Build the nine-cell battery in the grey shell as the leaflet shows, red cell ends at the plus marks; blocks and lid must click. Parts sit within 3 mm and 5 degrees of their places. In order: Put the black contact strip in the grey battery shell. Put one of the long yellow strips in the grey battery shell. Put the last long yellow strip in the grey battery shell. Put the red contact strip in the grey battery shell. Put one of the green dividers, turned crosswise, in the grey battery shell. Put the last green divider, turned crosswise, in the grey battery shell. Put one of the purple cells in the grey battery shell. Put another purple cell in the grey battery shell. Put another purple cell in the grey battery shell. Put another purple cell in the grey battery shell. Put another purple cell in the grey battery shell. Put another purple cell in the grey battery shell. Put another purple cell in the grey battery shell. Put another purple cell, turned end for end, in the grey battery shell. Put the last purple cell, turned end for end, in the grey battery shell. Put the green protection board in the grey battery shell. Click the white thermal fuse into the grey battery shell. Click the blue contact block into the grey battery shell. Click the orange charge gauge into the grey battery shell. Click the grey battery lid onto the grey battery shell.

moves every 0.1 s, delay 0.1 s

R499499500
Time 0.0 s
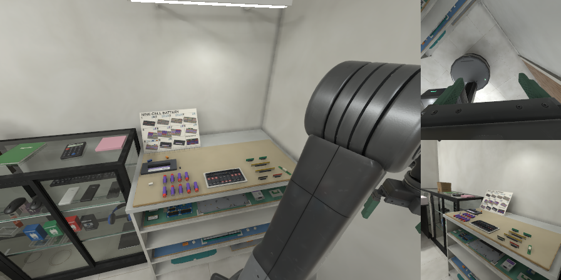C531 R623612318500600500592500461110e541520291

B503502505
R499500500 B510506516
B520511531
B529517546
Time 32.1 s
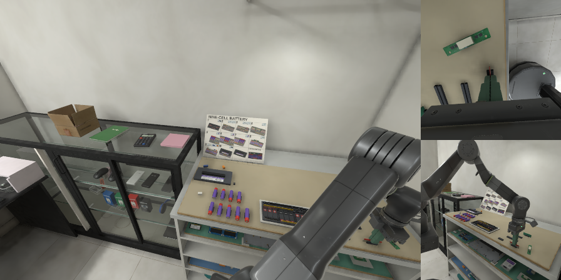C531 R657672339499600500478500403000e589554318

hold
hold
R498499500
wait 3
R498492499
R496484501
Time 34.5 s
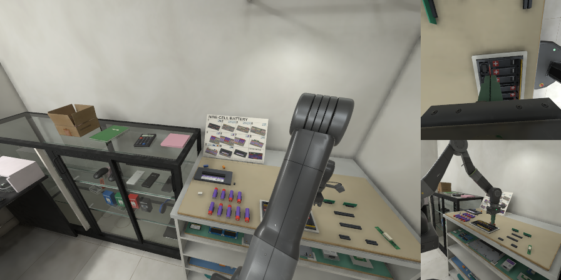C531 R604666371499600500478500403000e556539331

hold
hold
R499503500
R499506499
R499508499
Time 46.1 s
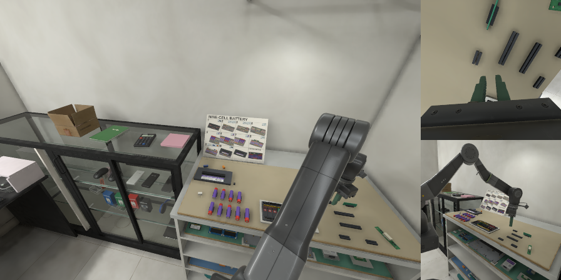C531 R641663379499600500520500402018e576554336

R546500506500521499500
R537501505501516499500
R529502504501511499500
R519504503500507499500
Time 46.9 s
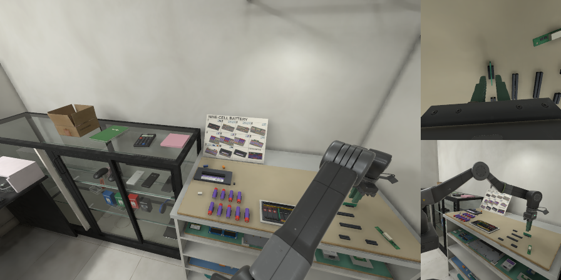C531 R667666383500600500479500402018e591575339

hold
hold
R499505499
R499511499500501500500
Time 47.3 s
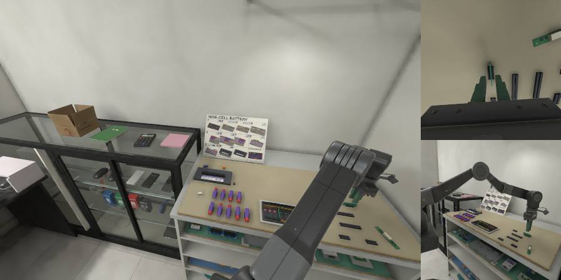C531 R668666383500600500479500402018e592576339

R499514499
R499512499
R499508499
R499505500
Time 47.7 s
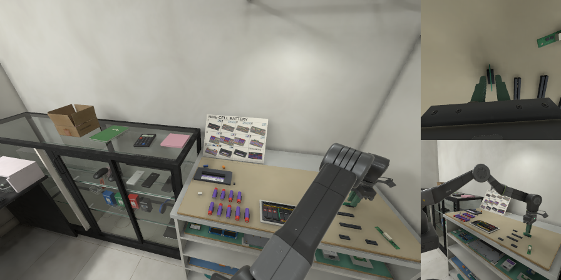C531 R668672382500600500478500402018e593578340

hold
hold
R499499499500500500482
hold
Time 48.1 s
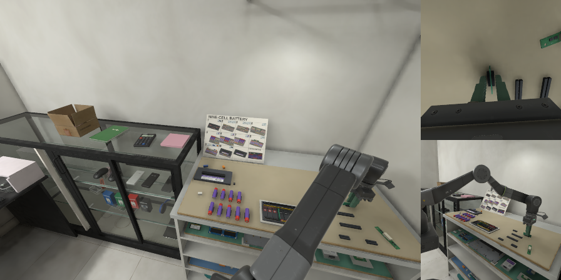C531 R668673382500600500478500402018e593579340

hold
hold
hold
hold
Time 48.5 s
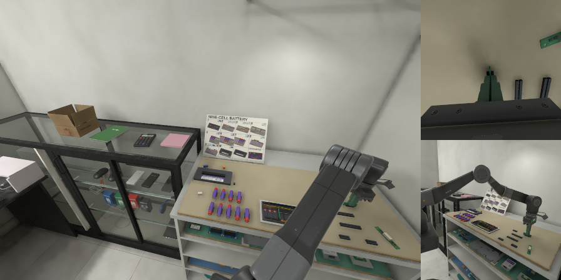C531 R668673382499600500478500402001e593579340

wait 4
R497498499
hold
hold
R498499499
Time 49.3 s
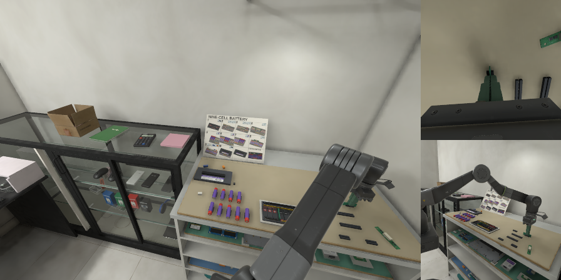C531 R667673382500600500478500402001e593578340

hold
R498498499
R498492499
R495484498500498500500
R483476495500490500500
R468473492500480500500
R453480489500472500500
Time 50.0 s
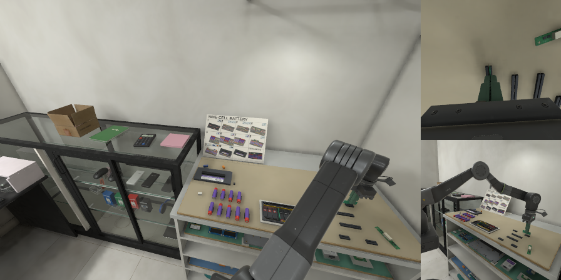C531 R662666381500600500488500401001e587567338

R443490487500467500500
R439496486500463500500
R439498485500461500500
R439499485500460500500
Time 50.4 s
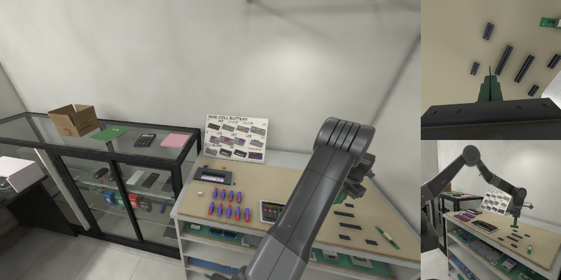C531 R642662377500600500532500405001e576553334

R439499485500460501500
R440499485499462501500
R443499486500465500500
R449500488500471500500
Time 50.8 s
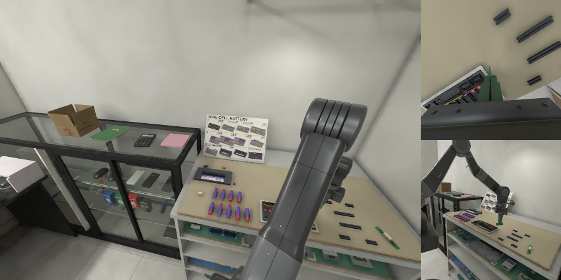C531 R612662370500600500584500446001e558537328

R456502489500477500500
R466505491500483501500
R475507493500489501500
R487508497500494500500
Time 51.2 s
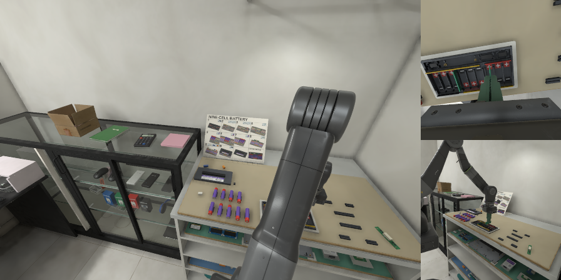C531 R597663366500600501596500473001e551534326

R495507499
R499504499
R500501499500500501500
hold
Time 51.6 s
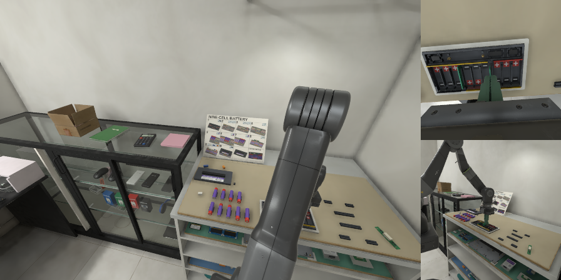C531 R593666365500600500598500479001e550534327

hold
R499499499
hold
R499501499
R500504499
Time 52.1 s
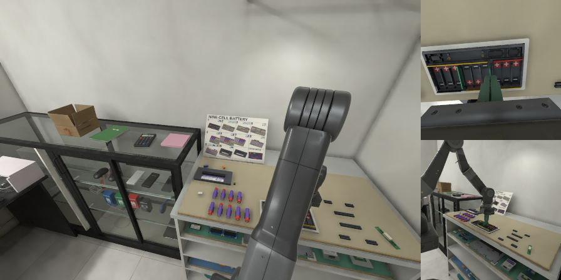C531 R593666365499600500598501479001e551534328

R500507500500501499500
R500508500
R499508499500500500500
R499507499
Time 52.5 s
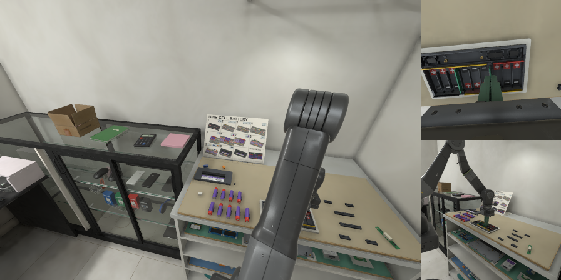C531 R593669365500600500598500478001e551536329

R499505499
R499504499
R499502499
hold
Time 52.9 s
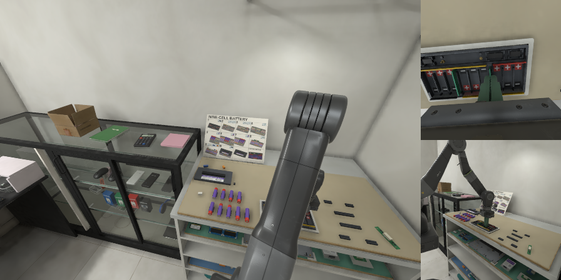C531 R593672365500600500598500478001e553537331

hold
R499499499500500500513
hold
hold
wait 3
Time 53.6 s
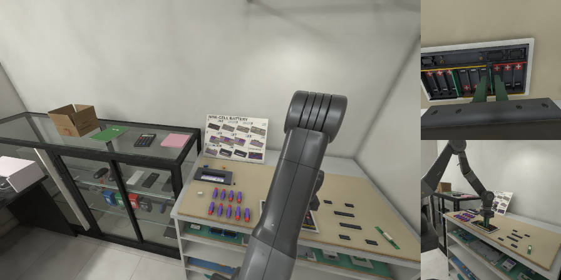C531 R593672365500600500598500478014e553537331

R499498500
R499492500
R496485500500502500540
R482480501500510500540
R465479503500519500540
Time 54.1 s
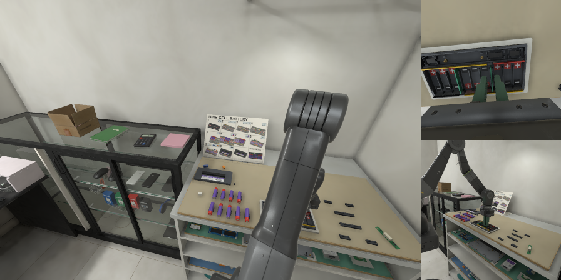C531 R593669365500600500597500477014e551535329

R451485505500528500540
R443493506500534500529
R441498506500537500500
R441500506500538500500
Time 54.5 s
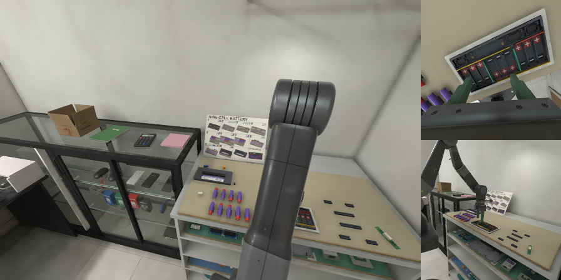C531 R573662368500600500581500441077e538529325

R441500506500539501500
R442500506500539501500
R444500505501538500500
R445500505501535500500
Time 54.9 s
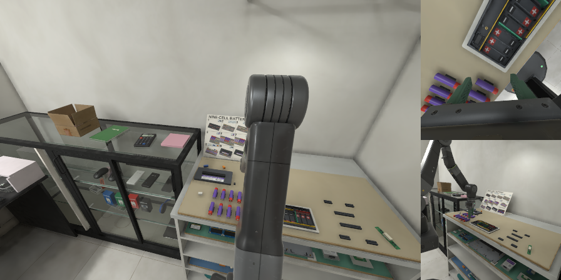C531 R548662371500600500535499406077e525527324

R451500505500529501500
R459501505500523501500
R468503504501517501500
R475505502501512501500
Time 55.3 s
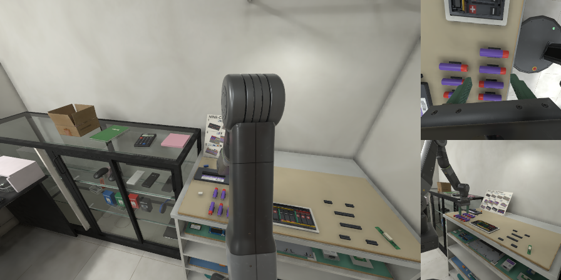C531 R525663374501600500487500401077e513527324

R485505501500507501500
R494505500
R499503500500501500500
R500501499
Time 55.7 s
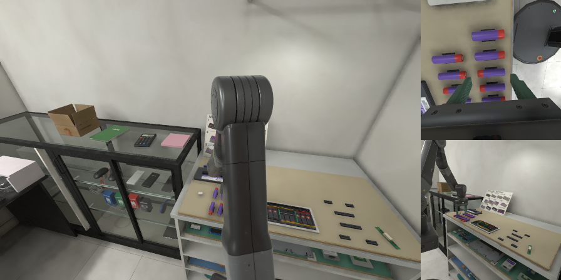C531 R520665374500600500478500402077e511528326

hold
hold
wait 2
R501500500
R502500500
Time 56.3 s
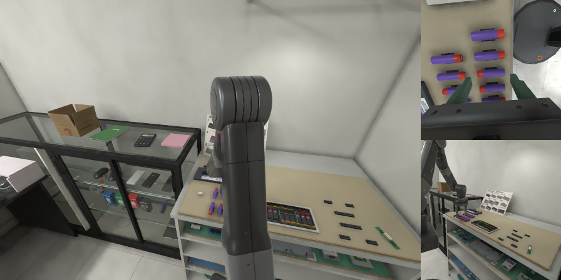C531 R520665374500600500478500402077e511528326

R502500499
hold
hold
hold
R500505499
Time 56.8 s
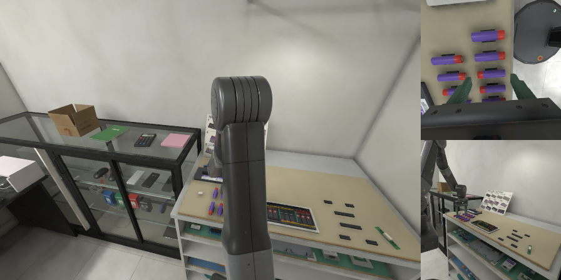C531 R520666374500600500478500402077e511528326

R499510498500501501500
R500512498
R501511498500500500500
R500508499
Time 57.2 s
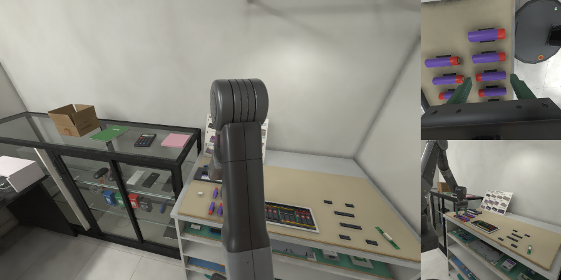C531 R520670374500600500477500403077e511530329

R500505499
hold
hold
R500499499500500500476
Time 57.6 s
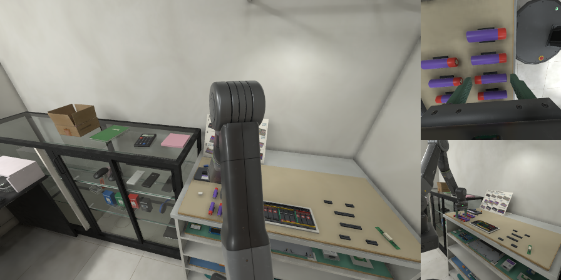C531 R520672374500600500478500403077e510531332

hold
hold
hold
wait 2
R501491499
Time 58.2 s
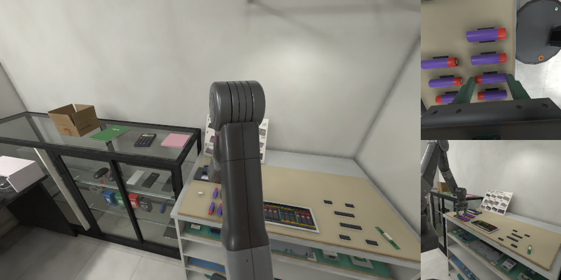C531 R520672374500600500478500403064e510531332

R506482499
R523475498
R542474498
R556483498
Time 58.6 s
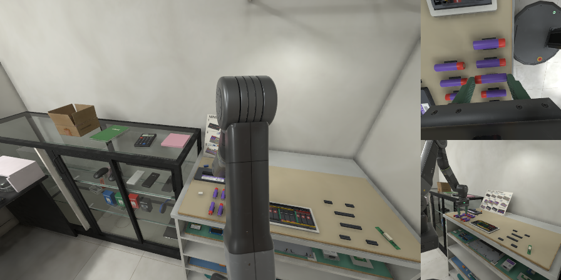C531 R529662373499600500478500403064e516527324

R561493497
R558499497
R552502498
R541505498
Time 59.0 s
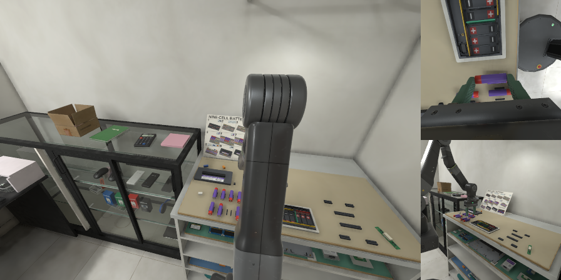C531 R554661373499600500478500403064e528528325

R530508498
R516509499
R506508499
R500505499
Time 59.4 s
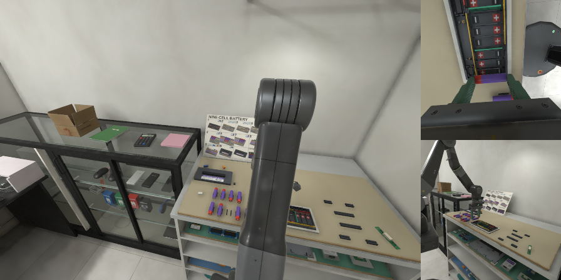C531 R562665372500600499478499403064e533530328

hold
hold
R500499499
R500500499
R500503499
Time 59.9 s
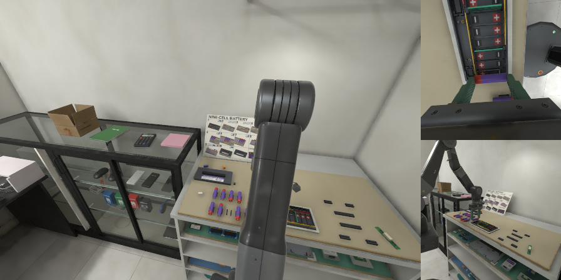C531 R562665372500600500478500403064e533530329

R499506499
R499508499
R500508499
R500506499
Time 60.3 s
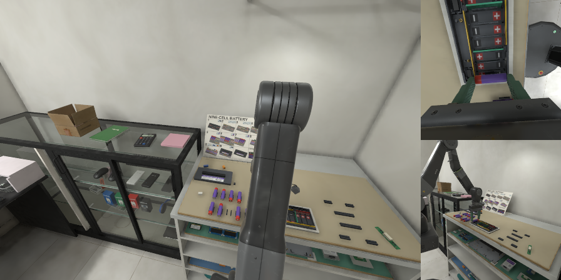C531 R562669372500600500478500403064e534532331

R500503499501500500510
R500501499501500500505
R500500499500500500500
hold
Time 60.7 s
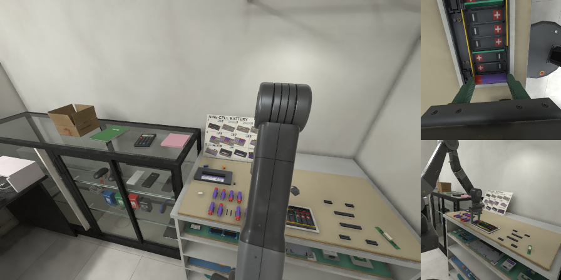C531 R562670372500600500478500403069e534533332

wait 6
R499499499
hold
hold
hold
R497493499
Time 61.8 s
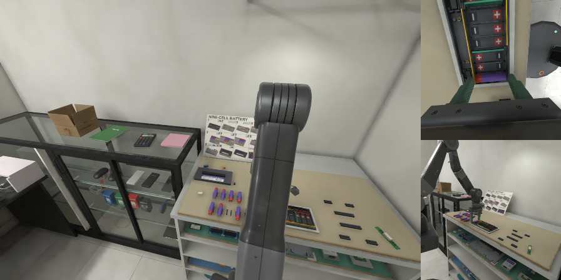C531 R562670372500600500478500403069e534533332

R492486500500500500508
R476483501
R460484502
R447489503
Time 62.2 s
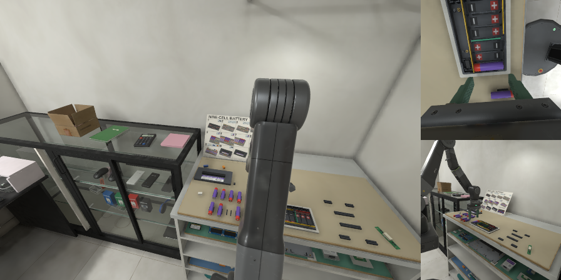C531 R552664373500600500478500403069e527529327

R441496503
R441499504
R443500504
R450501503
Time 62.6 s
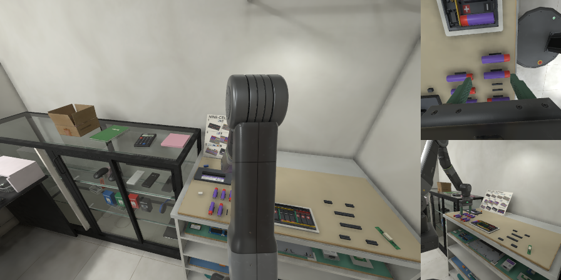C531 R527662375501600500478500403077e515527325

R457502502
R466503502
R474504501
R485505500
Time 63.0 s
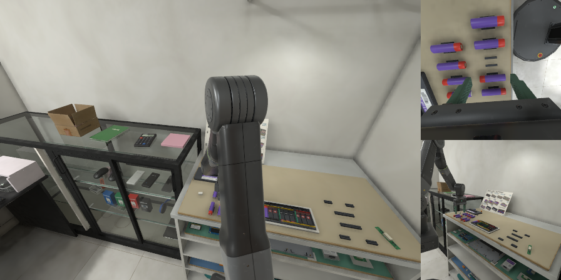C531 R513664376500600500478500403077e509528325

R494505500
R499503500
hold
hold
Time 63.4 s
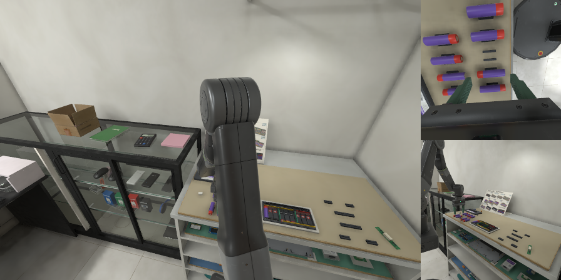C531 R510665376500600500478500403077e506529326

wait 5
R500505499
R500510498
R500512498
R501511499
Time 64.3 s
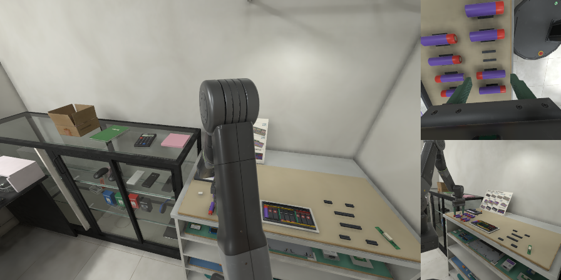C531 R510668376500600500478500403077e505531329

R501508499
R500505499
R500502499
hold
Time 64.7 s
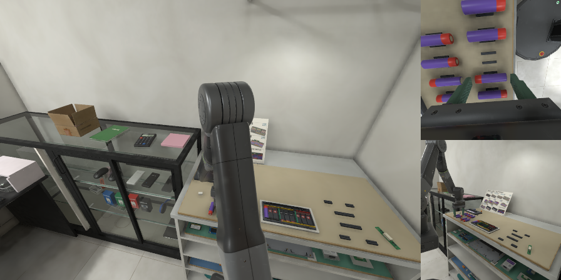C531 R510672376500600500478500403077e505532332

hold
R501499499500500500476
hold
R500500500
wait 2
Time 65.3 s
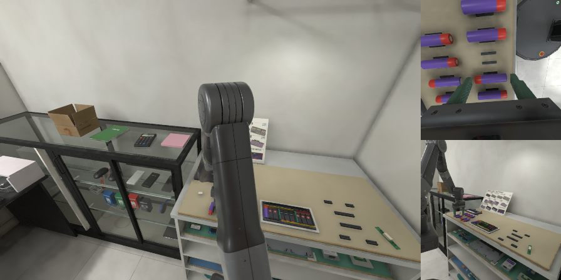C531 R510672376500600500478500403064e505532332

hold
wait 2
R501493499
R504485498
R516477497
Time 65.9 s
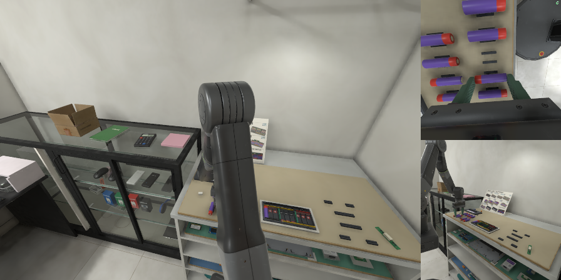C531 R510669376500600500478500403064e506531329

R531474496
R546480495
R555490495
R559497494
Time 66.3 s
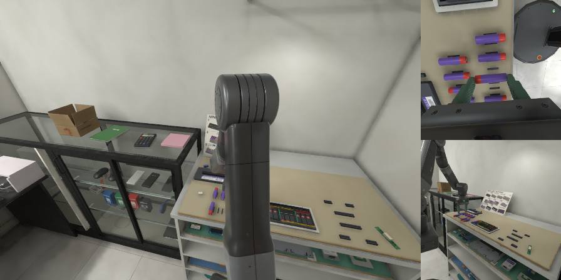C531 R525661375499600500478500403064e513527323

R559499494
R557500494
R554501495
R547502496
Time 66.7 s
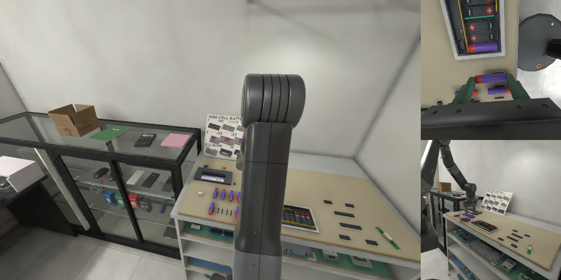C531 R553661372499600500478500403064e528527324

R540503496
R531505497
R522508497
R511508498
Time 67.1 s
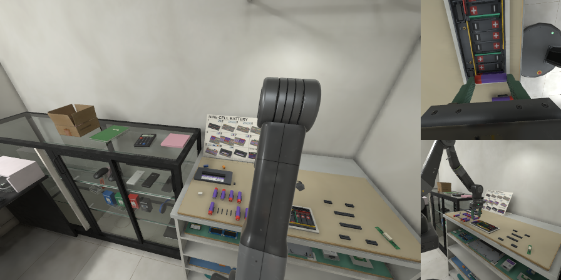C531 R566663371499600500478500403064e534529326

R503507499
hold
hold
hold
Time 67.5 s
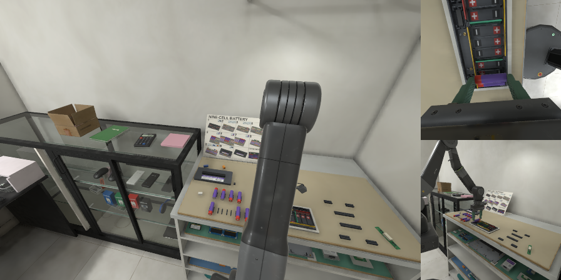C531 R567665371500600500478500403064e536531328

hold
hold
hold
R499500499
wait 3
R500502500
R499506500
R499508499
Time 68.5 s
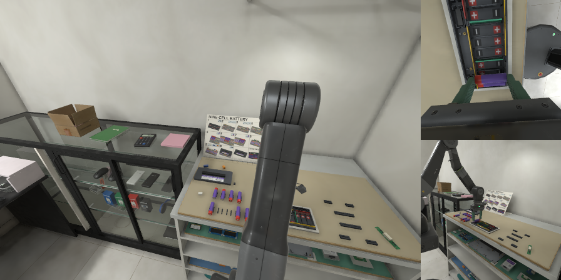C531 R567667371500600500478500403064e536531330

R500508499
R500505499
R500503499501500500510
R499501499501500500505
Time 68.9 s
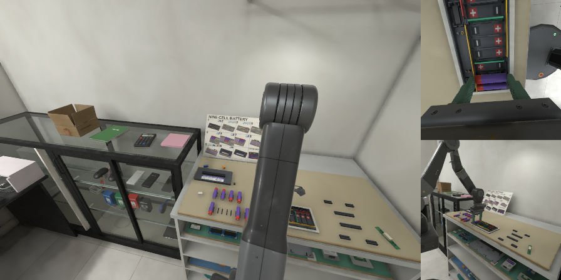C531 R567670371500600500478500403064e537533331

hold
R500500499
R500500499
hold
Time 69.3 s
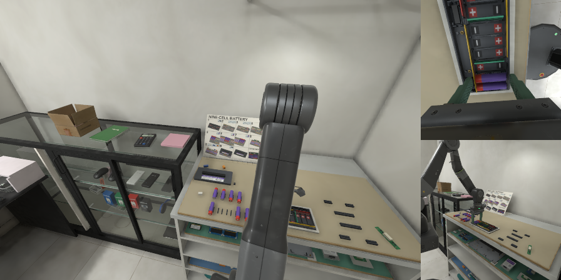C531 R567670371500600500478500403069e537533332

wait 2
R497491500
R492484503500500500508
R475482512
R458485522
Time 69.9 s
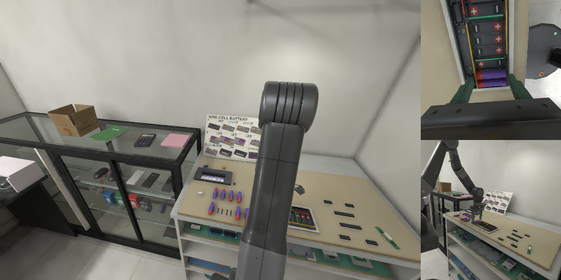C531 R564666372500600500478500403069e533530329

R447491528
R444496530
R443499530
R444500529500499501500
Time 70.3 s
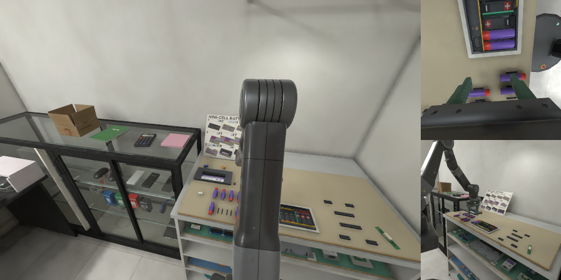C531 R545662383500600500478500403077e524531331

R449501526
R456501523
R465502518
R474504514
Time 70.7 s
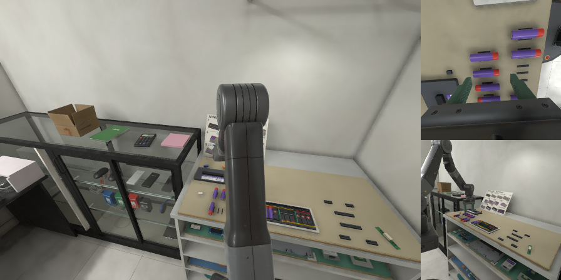C531 R521663396500600500479500402077e511535337

R484506508
R492505503
R498503500
hold
